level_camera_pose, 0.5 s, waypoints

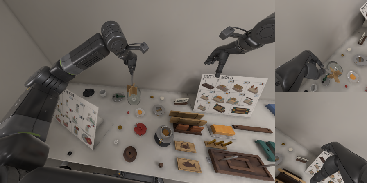R 371 247 402, 0 100 0, 13 0 99, 96, tips 15 -12 123, 21 106 124, 4 106 125, -13 107 122, -28 104 102. L -31 290 434, -1 100 0, -34 -1 -94, 0, tips 16 -39 124, 16 -56 125, 6 -45 63, -10 -43 56, -22 -42 51. Base. Head 7 46. Camera 651, 0 72 70, 100 0 0
R593562350500600500513500599096t500500500i500500500m500500500r500500500l500500500 L492573359499600500466499406000t500500500i500500500m500500500r500500500l500500500 B500500500 E500500

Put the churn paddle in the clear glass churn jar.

L489571382500600500465500406000t502488496i502511495r500500501l501500500 E500499
